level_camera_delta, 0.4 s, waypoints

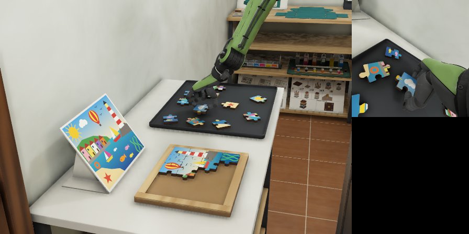R 80 601 1434, 0 100 0, -92 0 38, 27, tips 17 18 107, 16 76 108, 6 44 64, -10 42 57. Base. Camera 623, -1 40 91, 100 3 0

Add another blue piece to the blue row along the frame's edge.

R470477481502498506485t500509498i502491497m500501499r500501499 B500500500
